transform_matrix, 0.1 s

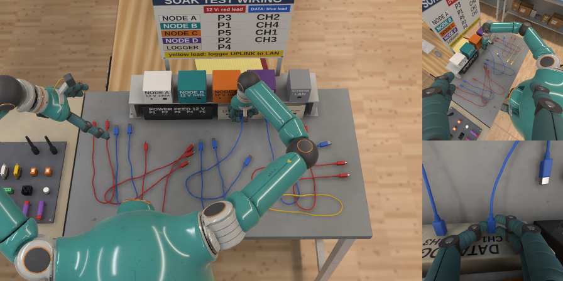R 523 -410 907, 10 4 -99, 14 99 6, 10, tips 0 -16 145, 12 11 147, -12 11 146. L 295 29 1414, 19 -60 -78, -95 -30 0, 126, tips 0 75 145, 12 -74 147, -12 -74 147. Base. Camera -428 -143 2433, 50 -8 -86, -19 -98 -2
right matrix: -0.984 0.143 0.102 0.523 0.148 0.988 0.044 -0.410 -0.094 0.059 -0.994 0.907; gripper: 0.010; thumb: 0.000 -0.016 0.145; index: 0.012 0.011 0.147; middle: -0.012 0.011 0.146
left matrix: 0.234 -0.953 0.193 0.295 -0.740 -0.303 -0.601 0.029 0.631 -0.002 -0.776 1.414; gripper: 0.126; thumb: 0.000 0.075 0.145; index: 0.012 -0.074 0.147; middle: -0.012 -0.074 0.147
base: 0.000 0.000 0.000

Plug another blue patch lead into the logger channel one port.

right matrix: -0.983 0.144 0.110 0.520 0.150 0.988 0.044 -0.410 -0.103 0.060 -0.993 0.917; gripper: 0.014; thumb: 0.000 -0.019 0.145; index: 0.012 0.014 0.147; middle: -0.012 0.014 0.146
